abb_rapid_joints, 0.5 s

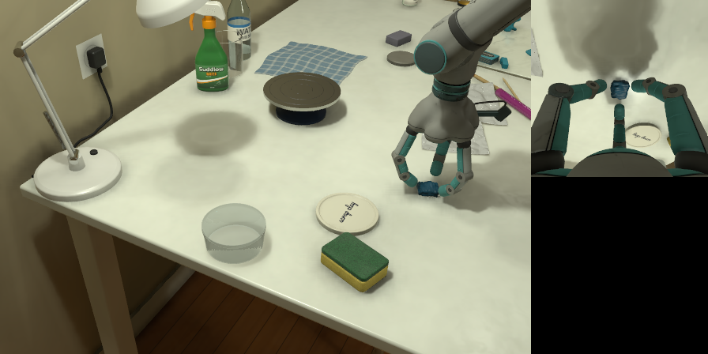R joints 12 17 26 98 0 40 -102, 499 -172 33, 0 0 -100, 0 100 0, 50, tips 0 -36 178, 30 17 178, -30 17 178. Camera 364 723 660, 39 -70 -59, -87 -48 0
MoveAbsJ [12.0,17.1,25.5,97.6,0.0,40.1,-102.0], vmax, fine, tool0;
g_MoveTo 50.1;
Set_thumb [0.0,-36.0,178.2];
Set_index [29.6,17.3,178.0];
Set_middle [-29.8,17.0,178.2];

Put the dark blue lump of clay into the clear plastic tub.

MoveAbsJ [12.0,18.2,26.2,97.2,0.0,38.4,-102.0], vmax, fine, tool0;
g_MoveTo 54.7;
Set_thumb [0.0,-37.4,178.7];
Set_index [32.0,18.7,178.8];
Set_middle [-32.5,18.4,179.1];
